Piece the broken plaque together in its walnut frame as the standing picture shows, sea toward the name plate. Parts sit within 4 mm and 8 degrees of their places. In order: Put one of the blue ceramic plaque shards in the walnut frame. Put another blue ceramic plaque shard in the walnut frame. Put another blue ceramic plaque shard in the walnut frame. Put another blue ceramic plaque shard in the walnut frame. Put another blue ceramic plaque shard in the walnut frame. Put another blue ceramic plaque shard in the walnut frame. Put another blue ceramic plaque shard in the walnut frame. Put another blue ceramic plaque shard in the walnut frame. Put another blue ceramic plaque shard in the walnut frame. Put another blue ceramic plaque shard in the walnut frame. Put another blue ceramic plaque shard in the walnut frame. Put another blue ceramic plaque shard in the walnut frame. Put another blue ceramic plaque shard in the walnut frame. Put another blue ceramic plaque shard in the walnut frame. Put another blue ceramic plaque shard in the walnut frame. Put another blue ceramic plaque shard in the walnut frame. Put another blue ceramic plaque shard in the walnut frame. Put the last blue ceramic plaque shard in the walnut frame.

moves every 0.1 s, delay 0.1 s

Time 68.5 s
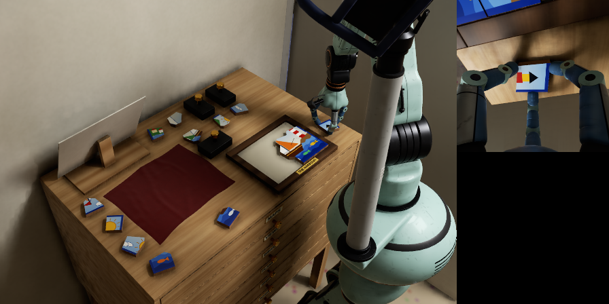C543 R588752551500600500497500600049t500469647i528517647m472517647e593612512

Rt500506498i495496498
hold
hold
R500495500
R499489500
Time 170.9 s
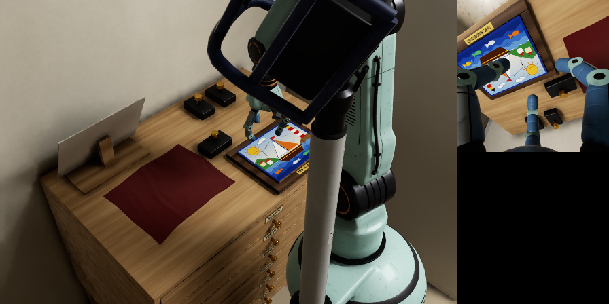C543 R529714501500600500403500523070t500457647i537521647m463522647e564600440

hold
R500500500
hold
hold
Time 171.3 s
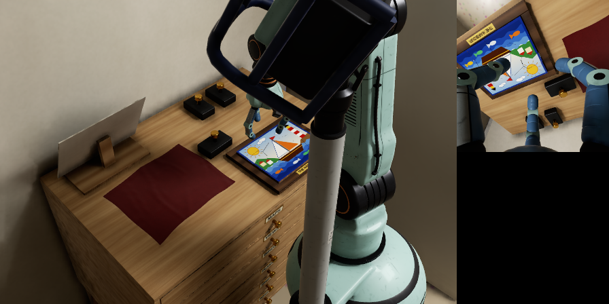C543 R529713501500600500403500523070t500457647i537521647m463522647e564599440

hold
hold
hold
hold
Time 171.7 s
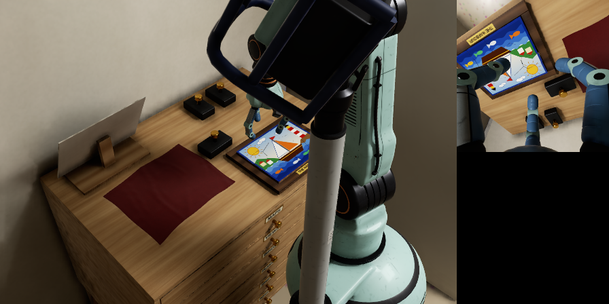C543 R529713501500600500403500523070t500457647i537521647m463522647e564599440

hold
hold
hold
hold
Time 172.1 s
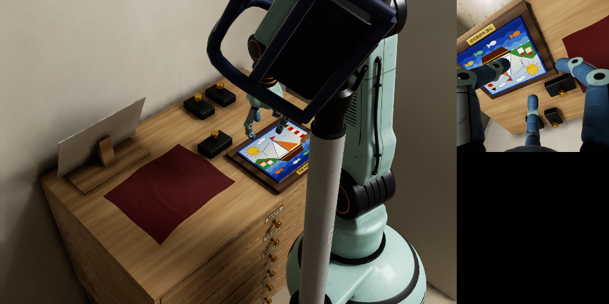C543 R529713501500600500403500523070t500457647i537521647m463522647e564599440

done
